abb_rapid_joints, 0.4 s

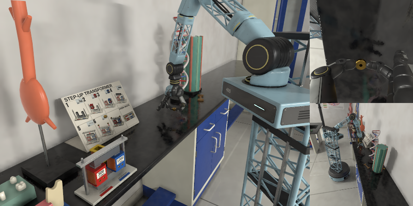R joints 69 48 2 115 -4 16 -22, 277 -532 70, 0 0 -100, 74 -67 0, 24, tips 0 -26 157, 30 103 173, 0 21 159, -30 102 173. Torso joints 738. Base. Camera 631 738 594, -17 -93 -34, -98 18 -2
MoveAbsJ [69.3,48.4,1.7,115.2,-4.0,16.2,-22.1], vmax, fine, tool0;
g_MoveTo 23.7;
Set_thumb [0.0,-26.0,157.4];
Set_index [30.3,103.0,173.4];
Set_middle [0.0,21.0,159.4];
Set_ring [-30.3,102.1,173.2];
Set_torso [738.3];
Set_base [0.0,0.0,0.0];

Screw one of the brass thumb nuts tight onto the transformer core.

MoveAbsJ [61.7,42.5,4.6,122.4,-11.2,15.1,-28.7], vmax, fine, tool0;
g_MoveTo 9.2;
Set_thumb [0.0,-21.1,155.5];
Set_index [30.3,107.9,170.0];
Set_middle [0.0,14.2,156.5];
Set_ring [-30.3,98.1,175.2];
